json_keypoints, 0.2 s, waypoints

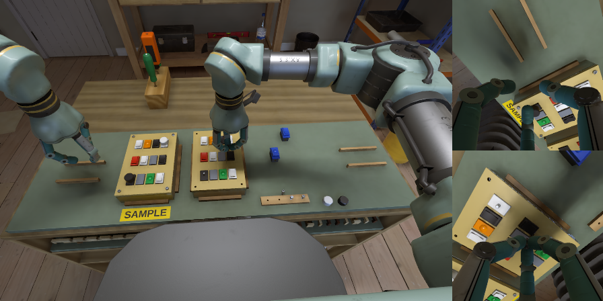R 473 -36 119, -1 0 -100, -99 -16 1, 4, tips 0 -11 147, 8 4 146, -9 4 147. L 446 325 148, 0 0 -100, 100 -1 0, 37, tips 0 27 146, 23 -14 147, -23 -14 147. Base. Head -4 52. Camera 101 -3 579, 61 -4 -79, -7 -100 0
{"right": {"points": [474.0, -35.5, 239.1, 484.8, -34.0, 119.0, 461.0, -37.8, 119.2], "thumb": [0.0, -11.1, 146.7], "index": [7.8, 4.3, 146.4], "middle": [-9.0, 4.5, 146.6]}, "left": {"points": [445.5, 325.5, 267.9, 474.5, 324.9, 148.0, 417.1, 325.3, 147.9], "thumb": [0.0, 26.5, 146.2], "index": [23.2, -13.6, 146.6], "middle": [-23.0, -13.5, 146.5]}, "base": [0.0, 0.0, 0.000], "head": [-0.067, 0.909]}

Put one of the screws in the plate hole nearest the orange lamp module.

{"right": {"points": [526.8, 15.4, 238.8, 536.4, 17.0, 118.7, 516.9, 12.4, 118.8], "thumb": [0.0, -3.3, 142.4], "index": [-0.2, -0.5, 141.5], "middle": [0.1, -1.8, 140.9]}, "left": {"points": [445.8, 325.5, 268.0, 474.5, 324.8, 148.0, 417.4, 325.2, 147.9], "thumb": [0.0, 26.3, 146.4], "index": [22.5, -13.1, 146.5], "middle": [-22.9, -13.2, 146.4]}, "base": [0.2, 0.1, 0.000]}
